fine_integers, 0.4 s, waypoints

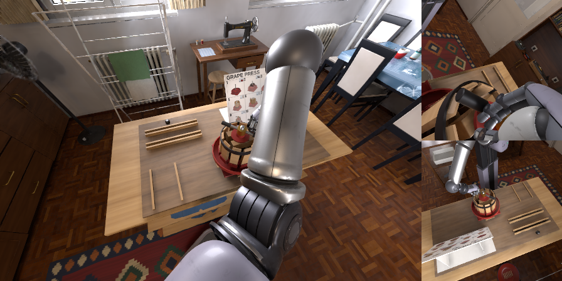R 250 -476 218, 2 9 -100, 21 97 9, 5, tips 12 30 104, 20 48 105, 6 48 105, -9 34 55. Base. Head -46 53. Camera 102 -57 684, 42 -43 -80, -72 -70 0
24986,-47629,21848,3278,31116,1371,484,1195,3045,10384,1959,4778,10547,563,4800,10501,-867,3398,5509,0,0,0,-7979,9252

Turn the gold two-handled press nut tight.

27442,-38042,21876,3249,31160,1379,371,1206,3096,10403,2035,4721,10511,585,4744,10560,-866,3397,5518,11,-17,2,-7975,9251
